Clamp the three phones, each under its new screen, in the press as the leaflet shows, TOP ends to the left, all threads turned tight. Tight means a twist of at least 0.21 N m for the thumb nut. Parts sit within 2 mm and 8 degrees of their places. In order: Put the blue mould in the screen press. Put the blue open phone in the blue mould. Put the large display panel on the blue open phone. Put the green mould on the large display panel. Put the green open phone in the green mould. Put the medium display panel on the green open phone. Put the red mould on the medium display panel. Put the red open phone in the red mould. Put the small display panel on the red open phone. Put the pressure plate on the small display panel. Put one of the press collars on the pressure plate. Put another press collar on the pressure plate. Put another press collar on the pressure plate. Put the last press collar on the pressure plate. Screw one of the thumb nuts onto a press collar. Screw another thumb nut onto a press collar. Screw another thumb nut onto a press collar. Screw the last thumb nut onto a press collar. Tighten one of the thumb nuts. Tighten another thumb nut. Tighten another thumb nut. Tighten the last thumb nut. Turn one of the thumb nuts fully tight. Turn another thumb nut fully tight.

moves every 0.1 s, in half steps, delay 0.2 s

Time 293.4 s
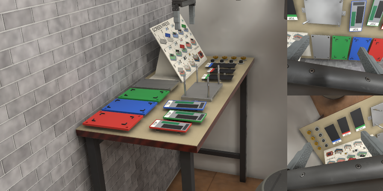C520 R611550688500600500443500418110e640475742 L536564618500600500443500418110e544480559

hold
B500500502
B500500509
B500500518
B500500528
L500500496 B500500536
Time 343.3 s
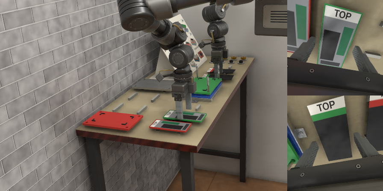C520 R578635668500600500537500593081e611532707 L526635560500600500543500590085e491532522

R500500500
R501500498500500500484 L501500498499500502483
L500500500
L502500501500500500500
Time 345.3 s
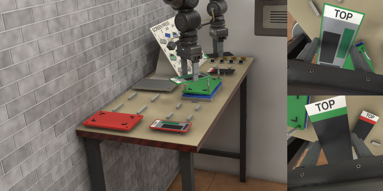C520 R577609670500600500482500598067e613513709 L536608587499600499457500590071e495510550

R492500511500444500500 L541502607502440501500e548510589
R493504510500444500500 L543504608502442501500e549516582
R495504509500444500500 L540510600503446499500e553516575
R495504509500444500500 L527532569501462498500e540530553
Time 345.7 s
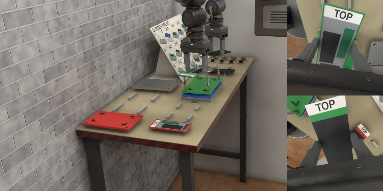C520 R576609672500600500445500583067e614510709 L545609609500600499423500563071e504512571

R494504511500446500500 L514554534500480500500
R494504508500452500500 L504564509502492501500
R493502505500460500500 L498556499
R496500503500476500500 L497534496
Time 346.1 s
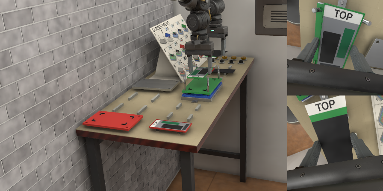C520 R575610674500600500417500555067e614510709 L550617622500600499410501543071e513518583

hold
hold
hold
hold
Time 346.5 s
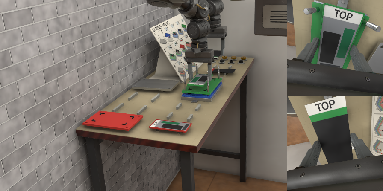C520 R574610675500600500410500543067e614509709 L550623622500600500410500543071e513524583

L506508514
L513518527498500499500
R502500501 L518524530
L514524525
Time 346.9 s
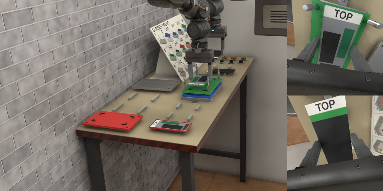C520 R574610675500600500410500543067e614509709 L550624624500600500410500543071e514525584

L507518513
L501512503
hold
hold
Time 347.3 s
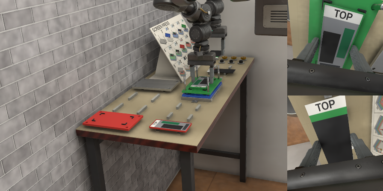C520 R575610675500600500410500543067e614509709 L553629628500600499410501543071e519529588

hold
hold
L500500500500500500510
hold
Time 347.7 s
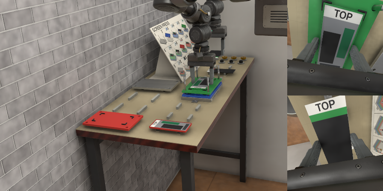C520 R574610675500600500410500543067e614509709 L553629628500600499410501543071e519529588

hold
hold
hold
hold
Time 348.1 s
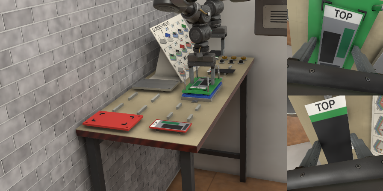C520 R574610675500600500410500543067e614509709 L552629628500600499410501543081e519530588

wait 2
L500476500
L500448500
L501422498e490440497
L497412492e487428491
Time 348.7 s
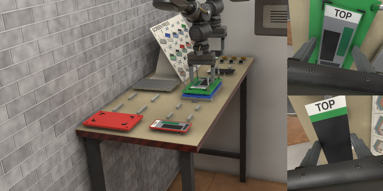C520 R574610675500600500410500543067e614509709 L552626628500600499410501543081e519528588

L485426465
R498500495 L469450434
R492500476 L458478412
R483498450 L452492402
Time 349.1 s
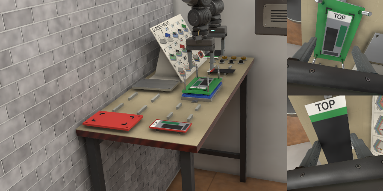C520 R575610675500600500410500543067e614509709 L551610624500600499410500543081e515516585

R476500426 L452500398
R470500407 L452500398e450492410
R467498399 L455500402
R468498397e420500429 L455500404
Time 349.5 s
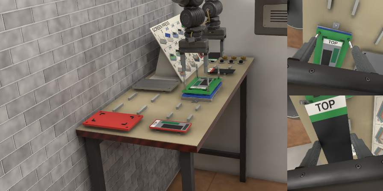C520 R571610664500600500410500543067e607510705 L541608604500600499410501543081e503513569

R468498397 L463500420
R468500397500498500500 L474500439
R469506400 L485500467
R471514413 L494500490
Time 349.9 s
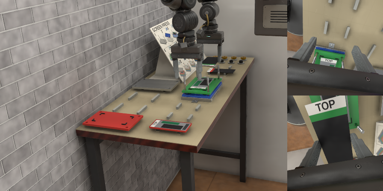C520 R564610642500600500410500543067e591511691 L532609585500600499410501543081e494512550

R484536444
R493554478
R499560497
R500552500
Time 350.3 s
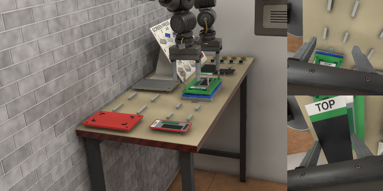C520 R559615627501600501409500542067e579515676 L531609582500600499410501543081e493512545

R502532501
hold
R500500500
hold
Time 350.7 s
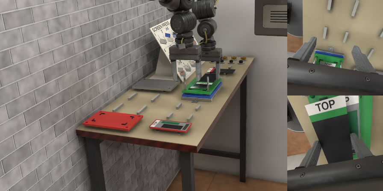C520 R559624627500600500409500542067e579524675 L531609583500600499410501543081e493512545

hold
R485504508
R471508512
R470512514500502500500
R476514512
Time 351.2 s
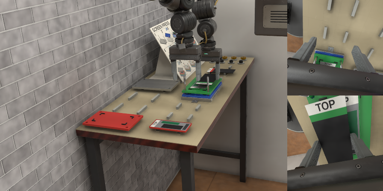C520 R558624627500600500409500542067e579524675 L531609583500600499410501543081e493512545

R486514509
R496512503
hold
hold
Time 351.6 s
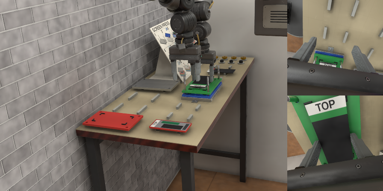C520 R553627630500600500410500543067e579526674 L531609583500600499410501543081e493512545

hold
R500500500500500500510
hold
hold
hold
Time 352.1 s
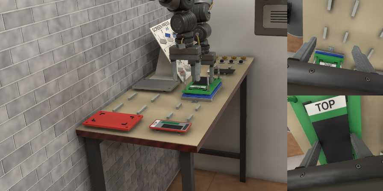C520 R553628630500600500410500543067e579527674 L531609583500600499410501543081e493512545

hold
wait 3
R500476500 L509500518503510506493
R500452500500500500503 L518500539507522513479
R497426505500504500500 L529500561511536517500
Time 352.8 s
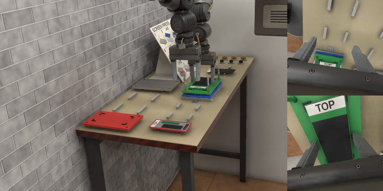C520 R553628630500600500410500543077e579527674 L531609583500600499410501543081e493512545

R493418514498512499514 L537500576516544522467
R471434539497534496500 L542500588521548525500e551488606
R449464559497558494512 L544500589522548523483e556480600
R434484574495572493500e511494517 L542500588524550519500e548492577
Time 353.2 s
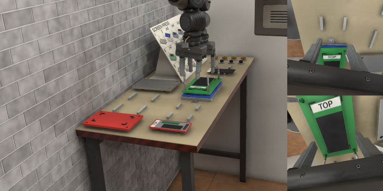C520 R552614631500600500411500546091e580517677 L536609594490599508423487562050e498513560

R434494574494572495507 L539500584526546516493
R445498561495560497500 L533498570523538512500
R462502543496544498500 L527500548516528508500
R479500523500524500500 L514498525509516505500
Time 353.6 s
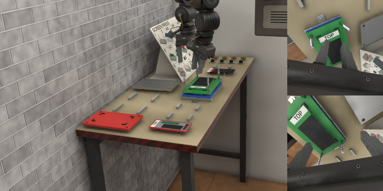C520 R540609645504600495441506581110e582515680 L545609612482594529451465580026e508512576

R492498507
hold
R501500498500500500500
R500500500
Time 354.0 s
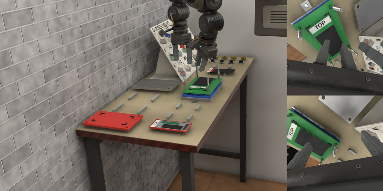C520 R535609651503600493460508591110e582516681 L549609619482591539464458583026e509515579

hold
R500500500
B501500503
B504500511
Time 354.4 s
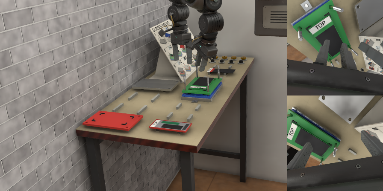C520 R535609651504600493460508591110e582516681 L549609619483591539464458583026e509515578

B508500524
R496500498 B513500536
L496502498 B517501548
B521501557
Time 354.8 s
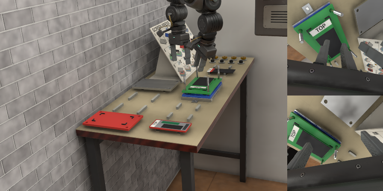C520 R531609648503600493457508590110e577516680 L546608617481591538461458582026e507515575

R497502496 B523501565
L499500497 B525502570
B527502576
B528502575
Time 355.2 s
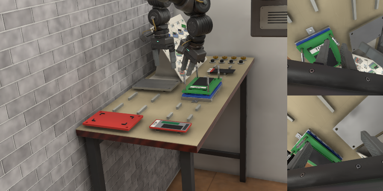C520 R511609634505600494443508582110e552516673 L531609606475591534448458574026e500515558

B528502577
B526502575
B525502571
R503496499 B524502565
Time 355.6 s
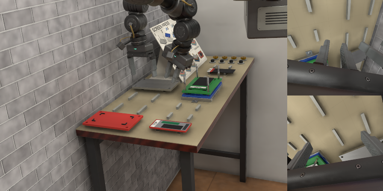C520 R488610609506600495426508566110e518516656 L513609586468591528432458560026e494515533

B521501556
B517501546
B513501537
R503498504 B508501525
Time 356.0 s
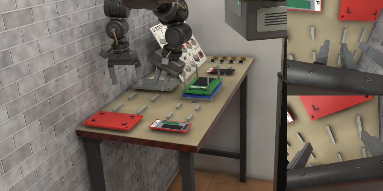C520 R473609583507600497414508550110e494516636 L503609566463591521422458546026e495515510

L503498504 B504501512
R502498505
hold
R501500503
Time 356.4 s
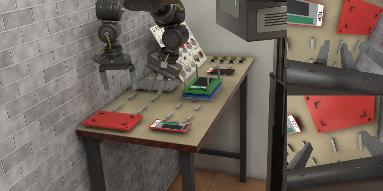C520 R468609573507600497410508543110e485516627 L500609558462591518419458540026e496515502

hold
hold
R487514495 L486514497 B500500500
R470530493 L468532497
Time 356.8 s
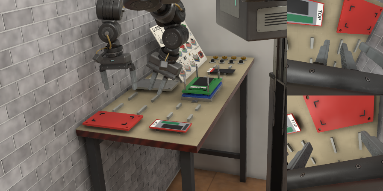C520 R469609573507600497410508544110e485516627 L500609559462591518419458540026e496515502

R457546491500498500500 L452546493500498500500
R447554488 L445552489
R446554487 L443554488
R448552486 L446554492
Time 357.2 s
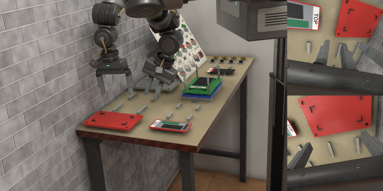C520 R463615572507600497410508543110e486520623 L494614558462591518418458540026e496521497

R457546491 L452546493502498501500e508536480
R463538492499498502500 L462536496e506524489
R478522495 L477520497
hold
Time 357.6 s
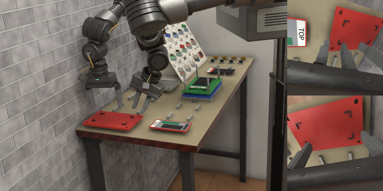C520 R453626570508600497410508543110e490530609 L483625556462591518418458539026e498530491

L500500500
hold
hold
hold
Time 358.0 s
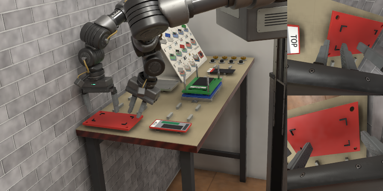C520 R450629569507600497410508542110e492533604 L480628555461590518418457538026e498532490

R494506499 L500506496
R489514499500502500500 L502514492500502500500
R494520499 L501520494
R496520498 L501522498
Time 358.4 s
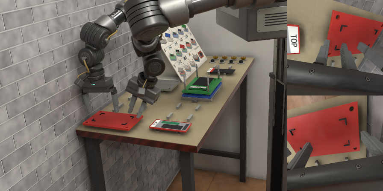C520 R450629569507600497410508542110e492534604 L480629555461590518418457538026e498532489

R500522500 L500522500
R502520501 L499520502
R503512499 L495512504
R507504495 L490504506
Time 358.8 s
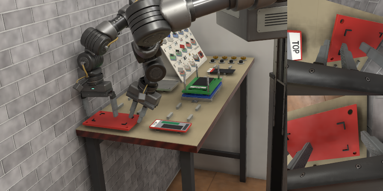C520 R449633569507600497410508543110e495539599 L480633554462591518418457539026e499536488

R509500496 L486500506
R508500497 L486500506
R509500496 L490498506500500500500
L490498506
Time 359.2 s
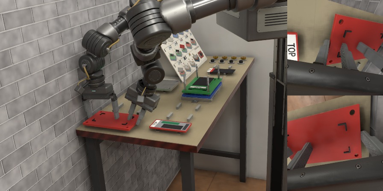C520 R449635569507600497410507543110e495539600 L478635555462591518418458539026e499537489

hold
hold
R515482492 L496476500
R521460491 L501454498e494462495
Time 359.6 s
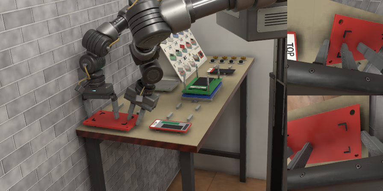C520 R449635569506600497410506543110e494539601 L478635555463591518418459539027e499537490

R527434487 L508430497
R535420485 L516418495
R542416479 L525412491
R549418476 L530416486
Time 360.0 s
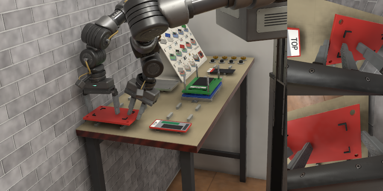C520 R451628568506600498410506543110e491532606 L480628554463591518418459539027e498531489

R546434477 L528432485
R540450480 L522448489
R527474487 L509470496
R515488492
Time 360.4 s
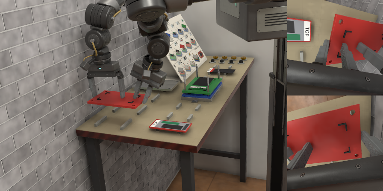C520 R458611565505600497410506543110e488519613 L487612551463591517418459539027e498519487

R510498494
hold
hold
hold
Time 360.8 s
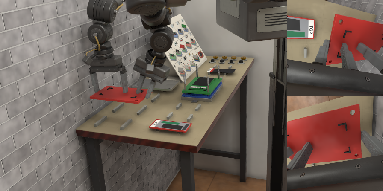C520 R460608564506600497410506543110e488517614 L489608550463591517418459539027e498516486

B498500495
B494500484
B489500471
R512498499 L494494508 B485501458
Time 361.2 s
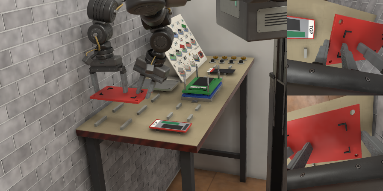C520 R461608564506600497410506544110e488517614 L489608551464591518418460540028e498516487

B481501448
L495494509 B477501440
R512500495 L495496506 B474501433
R511500492499500497500 B473502426
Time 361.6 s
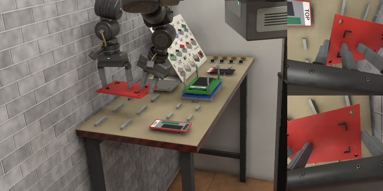C520 R466608582505600497416506554110e500517628 L493608565466591522423460549027e494516500

L495494506 B472502424
Le499492506 B472502426
B473502429
B475502431
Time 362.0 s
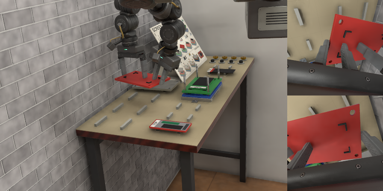C520 R483608611504600496430506571110e526517648 L506608588472591529435460565027e493516525

B477502439
B481501449
L493498505 B485501459
B490501471
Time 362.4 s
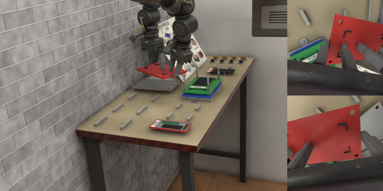C520 R505608634503600495446506584110e554517662 L522608608478591534450460577028e496515549

R500502487 L491498504 B494501483
R500500487496498498500 L491498504
hold
R502500488
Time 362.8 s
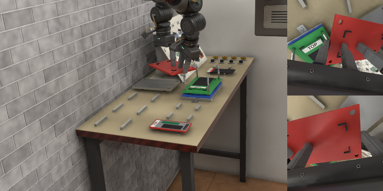C520 R516608643503600495454506589110e567517667 L531608615481591536457459581027e500515558

hold
hold
hold
hold
